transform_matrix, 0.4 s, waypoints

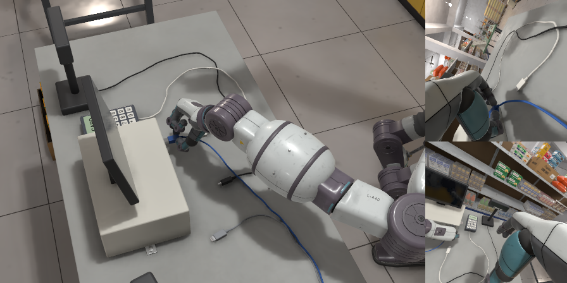R 682 126 367, 0 0 -100, 100 0 0, 119, tips 21 -14 152, 30 130 154, 6 130 155. L 812 326 48, 51 12 -85, -41 91 -12, 4, tips 24 -40 133, 27 -73 135, 9 -56 78. Camera 625 1269 1152, 6 -65 -76, -100 -8 -1
right matrix: 0.001 1.000 -0.001 0.682 1.000 -0.001 0.000 0.126 0.000 -0.001 -1.000 0.367; gripper: 0.119; thumb: 0.021 -0.014 0.152; index: 0.030 0.130 0.154; middle: 0.006 0.130 0.155
left matrix: -0.757 -0.408 0.511 0.812 -0.407 0.906 0.121 0.326 -0.512 -0.116 -0.851 0.048; gripper: 0.004; thumb: 0.024 -0.040 0.133; index: 0.027 -0.073 0.135; middle: 0.009 -0.056 0.078

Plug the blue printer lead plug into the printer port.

right matrix: 0.000 1.000 -0.001 0.682 1.000 0.000 0.000 0.127 0.000 -0.001 -1.000 0.367
left matrix: -0.755 -0.408 0.513 0.820 -0.412 0.904 0.112 0.330 -0.509 -0.127 -0.851 0.047; gripper: 0.000; thumb: 0.025 -0.045 0.131; index: 0.027 -0.069 0.133
